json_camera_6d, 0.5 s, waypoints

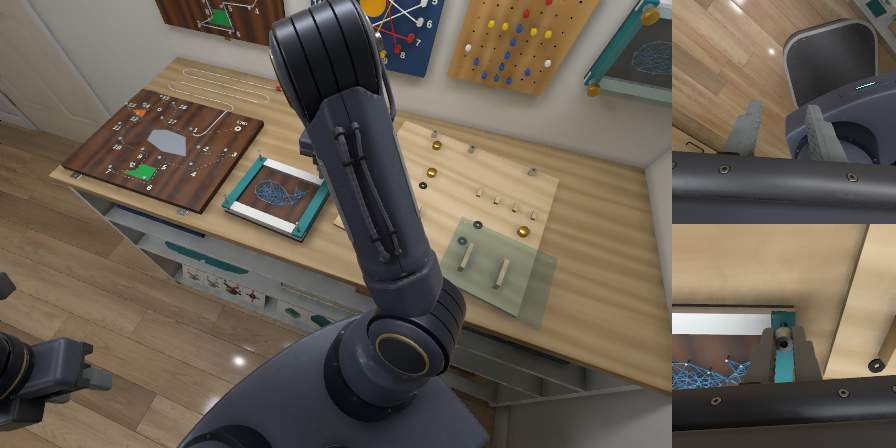R -22 -123 808, 0 53 85, 95 27 -17, 14. L -327 211 420, 0 53 85, 96 -24 15, 40. Base. Head -36 58. Camera 690, 0 -53 -85
{"right": {"position": [-0.022, -0.123, 0.808], "rotation": [0.318, -0.805, 0.501, 0.948, 0.271, -0.166], "gripper": 0.014}, "left": {"position": [-0.327, 0.211, 0.420], "rotation": [-0.278, -0.815, 0.508, 0.961, -0.236, 0.147], "gripper": 0.040}, "base": [0.000, 0.000, 0.000], "head": [-0.627, 1.015]}

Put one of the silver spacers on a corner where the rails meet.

{"right": {"position": [-0.022, -0.117, 0.815], "rotation": [0.318, -0.806, 0.500, 0.948, 0.272, -0.166], "gripper": 0.009}, "left": {"position": [-0.327, 0.210, 0.420], "rotation": [-0.278, -0.815, 0.508, 0.961, -0.235, 0.148], "gripper": 0.040}, "base": [0.000, 0.000, 0.000], "head": [-0.625, 1.015]}
